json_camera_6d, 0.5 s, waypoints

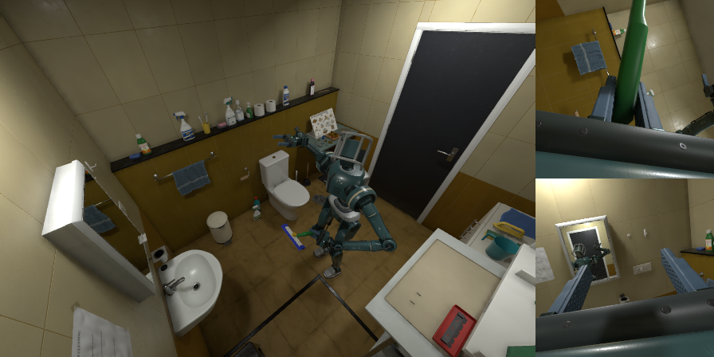R 63 -255 1334, -93 4 -37, -31 -62 72, 88. L 292 370 1386, -89 -43 14, 35 -85 -39, 23. Base. Camera 1374, -7 -75 -66
{"right": {"position": [0.063, -0.255, 1.334], "rotation": [0.203, -0.782, -0.590, -0.310, -0.622, 0.718], "gripper": 0.088}, "left": {"position": [0.292, 0.370, 1.386], "rotation": [-0.286, 0.294, -0.912, 0.354, -0.852, -0.386], "gripper": 0.023}, "base": [0.000, 0.000, 0.000]}

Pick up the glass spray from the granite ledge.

{"right": {"position": [0.063, -0.255, 1.334], "rotation": [0.203, -0.781, -0.590, -0.309, -0.623, 0.718], "gripper": 0.088}, "left": {"position": [0.292, 0.370, 1.386], "rotation": [-0.284, 0.291, -0.913, 0.359, -0.851, -0.383], "gripper": 0.001}, "base": [0.014, -0.003, -0.072]}
